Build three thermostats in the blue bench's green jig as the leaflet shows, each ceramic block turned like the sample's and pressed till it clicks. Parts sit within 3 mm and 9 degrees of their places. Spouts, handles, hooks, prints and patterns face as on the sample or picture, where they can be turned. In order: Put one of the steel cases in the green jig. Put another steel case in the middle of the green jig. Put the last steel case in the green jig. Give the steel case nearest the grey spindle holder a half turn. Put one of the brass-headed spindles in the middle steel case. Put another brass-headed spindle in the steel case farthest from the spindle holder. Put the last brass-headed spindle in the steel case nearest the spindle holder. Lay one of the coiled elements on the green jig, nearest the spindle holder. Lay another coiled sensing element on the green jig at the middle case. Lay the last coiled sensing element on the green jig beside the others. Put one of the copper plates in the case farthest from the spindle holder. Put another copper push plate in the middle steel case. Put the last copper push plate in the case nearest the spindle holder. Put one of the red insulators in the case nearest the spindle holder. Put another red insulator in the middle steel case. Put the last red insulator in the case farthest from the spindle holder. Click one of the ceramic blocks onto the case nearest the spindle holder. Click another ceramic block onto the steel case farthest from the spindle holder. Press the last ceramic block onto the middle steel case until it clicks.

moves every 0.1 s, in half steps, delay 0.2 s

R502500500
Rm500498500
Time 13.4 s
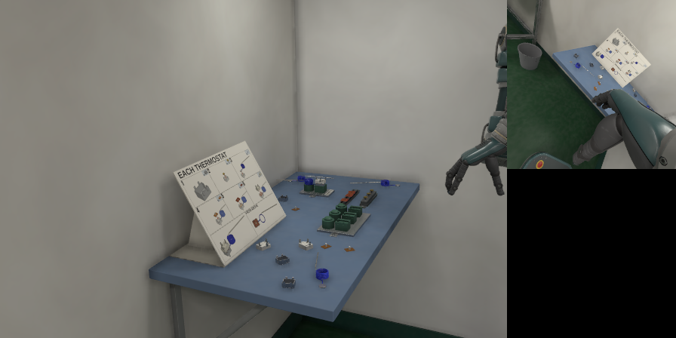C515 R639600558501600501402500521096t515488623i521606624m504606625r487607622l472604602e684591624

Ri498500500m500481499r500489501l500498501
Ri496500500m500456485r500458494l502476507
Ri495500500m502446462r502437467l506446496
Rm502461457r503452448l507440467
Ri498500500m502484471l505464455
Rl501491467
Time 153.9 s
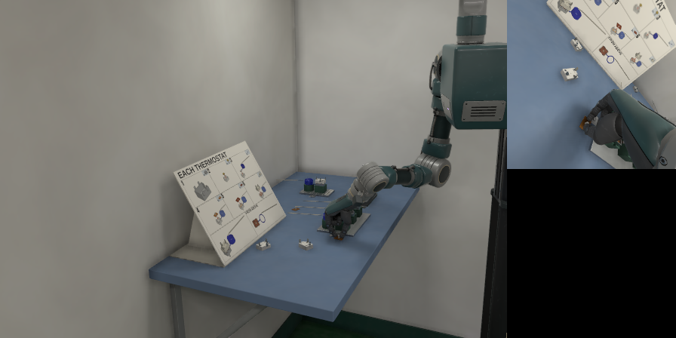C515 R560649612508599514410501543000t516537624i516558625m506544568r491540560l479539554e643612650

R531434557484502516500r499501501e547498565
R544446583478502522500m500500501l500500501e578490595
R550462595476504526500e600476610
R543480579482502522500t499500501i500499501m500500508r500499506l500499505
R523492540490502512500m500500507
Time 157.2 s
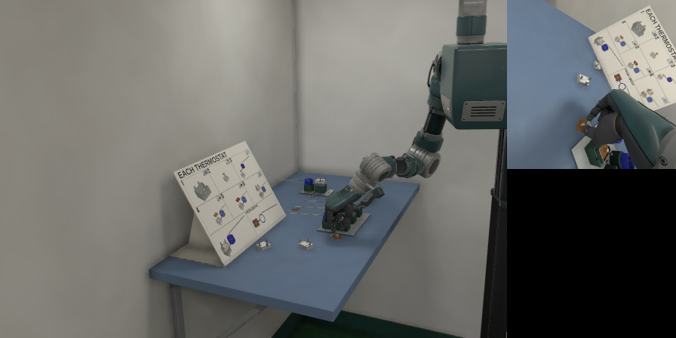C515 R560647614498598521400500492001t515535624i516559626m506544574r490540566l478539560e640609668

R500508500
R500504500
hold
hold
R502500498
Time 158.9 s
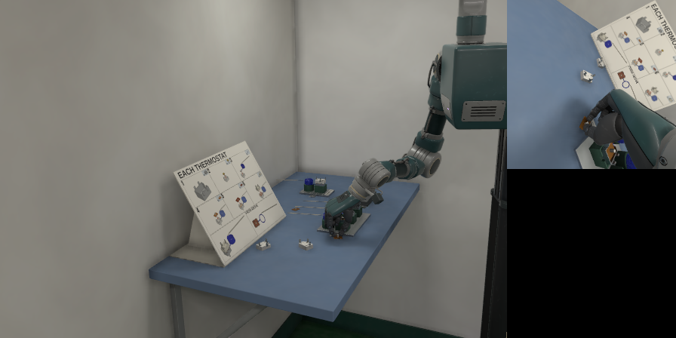C515 R560650614499598522400500492000t515536624i516557625m507544571r490540563l479539557e641609668

hold
Rm500500497r500501498l500501498
hold
hold
hold
R502500498
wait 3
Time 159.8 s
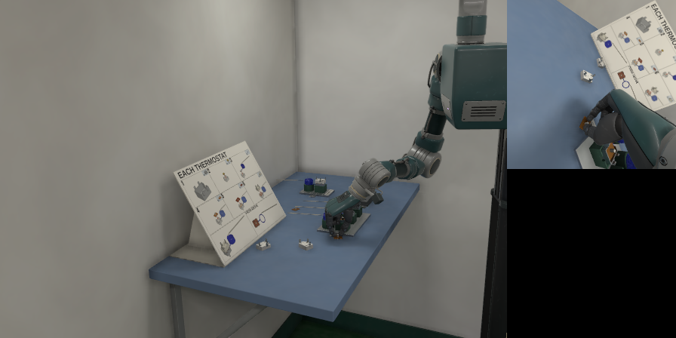C515 R560650614499598522400500492000t515536624i516558625m507544566r490541559l478540553e641609668

hold
Rt500503499i500496499r500501500
Ri500497499m500500501l500500501
Rr500500501
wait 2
R500498498
hold
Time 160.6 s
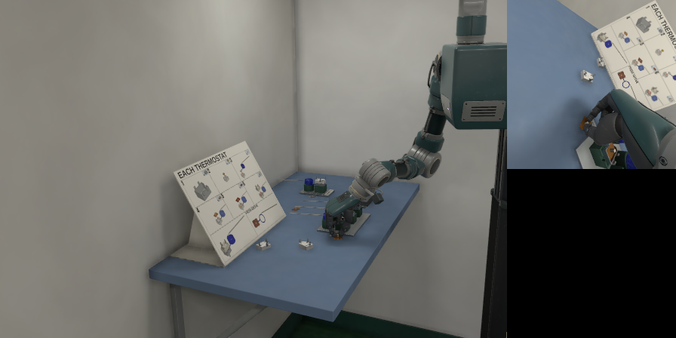C515 R560650614499598522400500492000t515537624i516558625m507544567r490541560l478540554e641609668

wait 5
R502498498t500501500i500498500
R502498496t499500500i500501500
Rt500499500i500501500
Rt500499500m500500502r500500502l500500501
Rl500500502
Rt500499501m500500502r500500503
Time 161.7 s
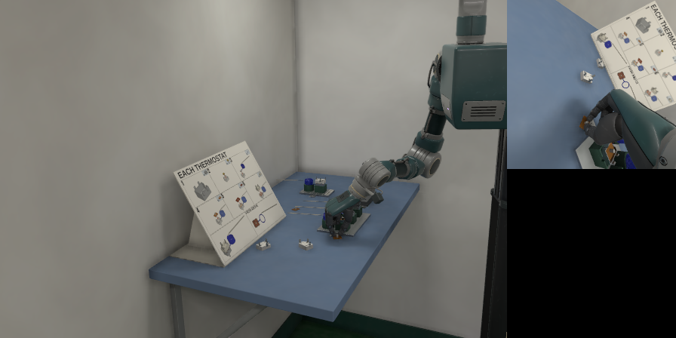C515 R560650614499598522400500492000t515537624i516558625m507544567r490541560l478540554e641609668

Rm500500502l500500502
Rr500500502
Rm499500502r500500502l500500502
Rm499500502
Rm500500502
R502500498m500500502r500499501
R502502496r500499501l501499501
Rm500500501
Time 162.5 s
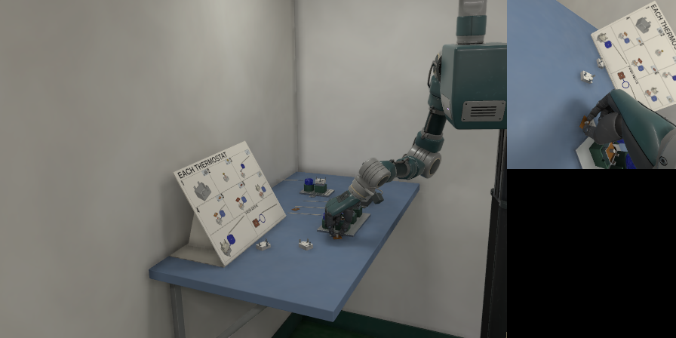C515 R560650614499598522400500492001t515535625i516559626m506544572r490541565l478540558e641609668

hold
R502500498
hold
hold
Rt500503500i500498500
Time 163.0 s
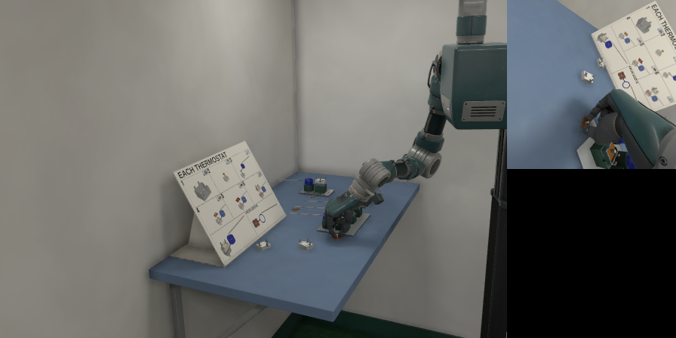C515 R560650614499598522400500492001t515535625i516559626m506544574r490540566l479539559e641609668

R500500500t501504499i501497499
Rt501508498i501492498m500500497r500500497l500500498
Rt501508498
R500500498m500500497r500500497l501500497
Ri501494498m500500497r500500497
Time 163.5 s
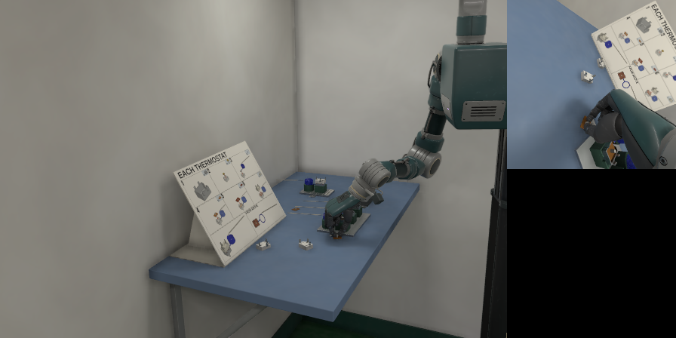C515 R560650614499598522400500492000t515539624i516556625m506544572r490540564l479539558e641609668

Rt500505498i501495498m500500497r500500497l501501498
Rt500504499m500500497l500500498
Rt500503499i500497499r500501498l500501498
Rt501505499i501496499
Rt501506498i501495499m500500499r499501499
R502496498
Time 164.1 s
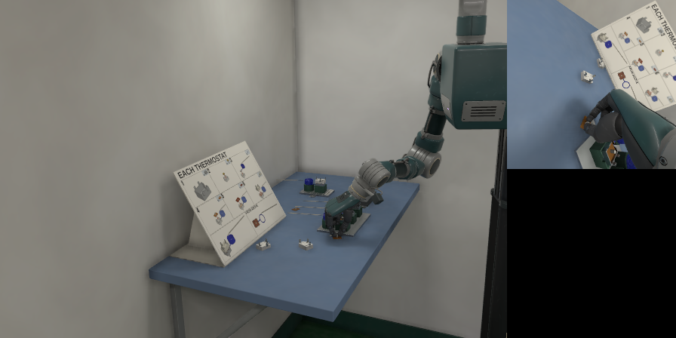C515 R559650614499598522400500492000t515539624i516556625m506544567r491541559l479541554e641609668

R502492498t500505499i500496499
R502476500t500503499i500497499m500500501
R504456504498502502500t500502499r500500501l500499501
R510436518492510504500i500498499m500499502r500500502l500499502
R523422542482524506500t500501500m500499503r500500503l500499502e529494529
